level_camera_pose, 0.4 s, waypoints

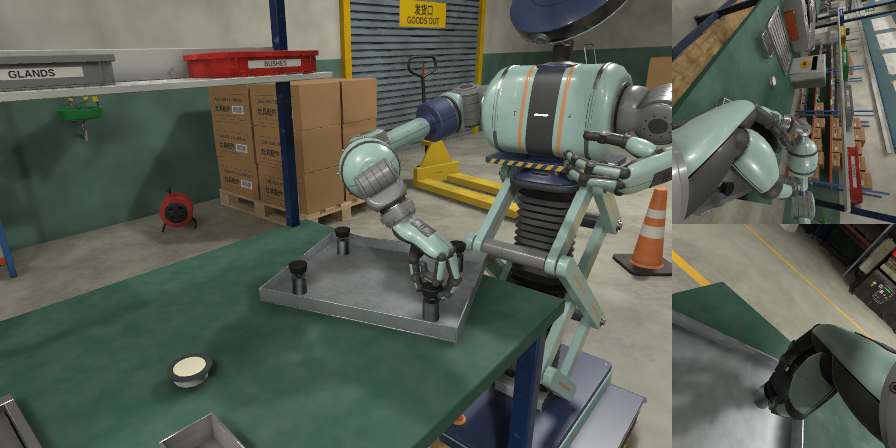R 159 394 747, 0 100 -1, 82 -1 -58, 29, tips 15 24 124, 24 68 125, 6 68 125, -10 40 64. L 394 148 744, -68 -26 69, 70 -51 49, 43, tips 15 -18 124, 24 -76 126, 6 -76 126, -10 -40 66. Camera 459, -1 33 94, 100 4 0
R540599437500600499582499442029t500500500i500500500m500500500r500500500 L598537436432474569570449549043t500500500i500500500m500500500r500500500

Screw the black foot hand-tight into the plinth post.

R540598437500600500543500410013t503528490i498485496m499487495r500500495 Lm500499500
